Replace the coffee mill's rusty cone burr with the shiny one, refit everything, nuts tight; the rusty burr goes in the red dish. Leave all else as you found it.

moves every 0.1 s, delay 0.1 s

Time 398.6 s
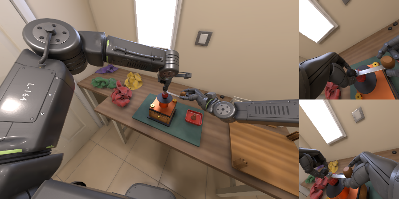C545 R543587348414536537540500592018t513518604i513561605m505536562r492534556l482533550e614531267 L521582356500600500494500400011t513477604i512444605m506462553r492464547l482465543e448520313

L498499499
L499501499t500488497
hold
L499502499
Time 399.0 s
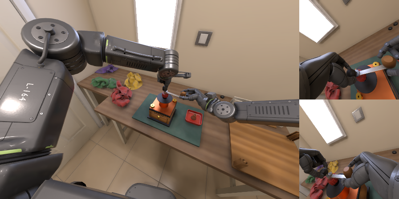C545 R543587348414536538540500592018t513518604i513561605m505536562r492534556l482533550e614531267 L521582356500600500494500400011t513477604i512444605m506462553r492464547l482465543e447521313

hold
hold
L500501499
L500502499
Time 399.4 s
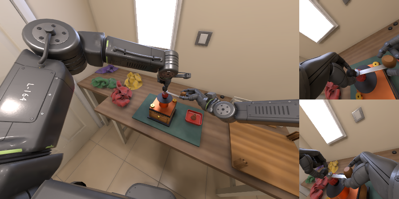C545 R543586348414536538540500592018t513518604i513561605m505536562r492534556l482533550e614531267 L521582356500600500494500400011t512477604i512444605m506462553r492464547l482465543e448521313

hold
L499501499
hold
hold
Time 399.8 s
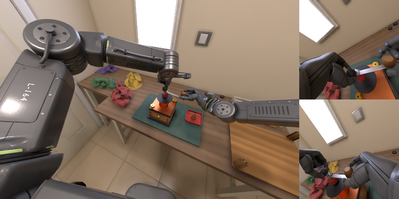C545 R543587348414536538540500592018t513518604i513561605m505536562r492534556l482533550e615531267 L521582356500600500494500400011t512477604i512444605m506462553r492464547l482465543e448521313

hold
hold
hold
hold
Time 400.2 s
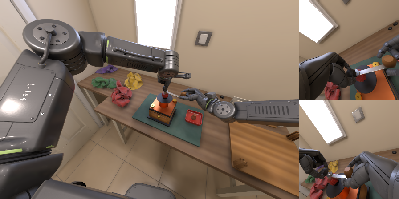C545 R543587348414536538540500592018t513518604i513561605m505536562r492534556l482533550e614531267 L521582356500600500494500400011t512477604i512444605m506462553r492464547l482465543e448521313

hold
L498500500
L498499501
hold
L498498501
hold
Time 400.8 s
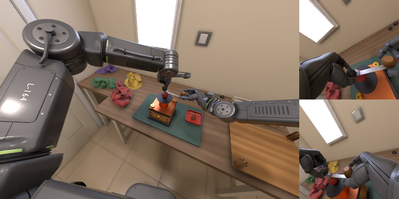C545 R543587348414536538540500592018t513518604i513561605m505536562r492534556l482533550e614531267 L521582356500600500494500400011t512477604i512444605m506462553r492464547l482465543e447521313

hold
L500498501
L500497501
L500498500
